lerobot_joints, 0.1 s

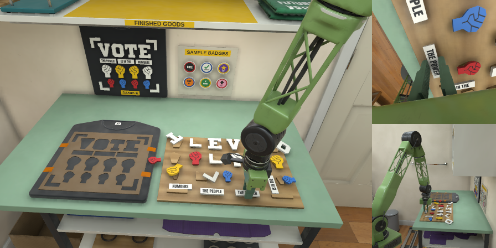R joints 4 29 138 0 12 -34, 579 -39 16, 0 0 -100, 50 -86 0, 19. Torso joints 557. Base. Camera 487 472 648, 42 -67 -61, -84 -54 2
{"j1.pos": 4.3, "j2.pos": 29.2, "j3.pos": 138.5, "j4.pos": 0.0, "j5.pos": 12.4, "j6.pos": -34.5, "grip.pos": 18, "t1.pos": 557.0, "forward.pos": 0.0, "left.pos": 0.0, "turn_left.pos": 0.0}

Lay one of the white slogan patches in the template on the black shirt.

{"j1.pos": 4.3, "j2.pos": 28.2, "j3.pos": 138.1, "j4.pos": 0.0, "j5.pos": 13.7, "j6.pos": -34.5, "grip.pos": 16, "t1.pos": 557.1, "forward.pos": 0.1, "left.pos": 0.1, "turn_left.pos": 0.0}
